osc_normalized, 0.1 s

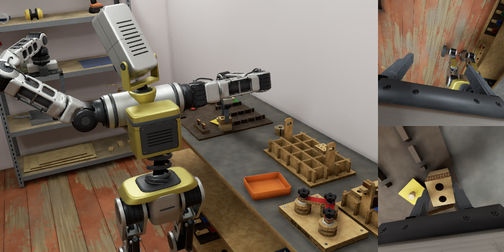R 341 -497 924, 0 0 -100, -98 20 0, 47. L 318 315 1220, 0 0 -100, 0 -100 0, 110. Base. Camera -1306 362 1713, 85 -34 -41, -39 -92 -6

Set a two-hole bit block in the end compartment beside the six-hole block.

[0.000, 0.000, 0.050, 0.002, 0.004, 0.000, 0.34, 0.000, 0.000, 0.000, 0.000, 0.000, 0.000, -1.00, 0.000, 0.000, 0.000]
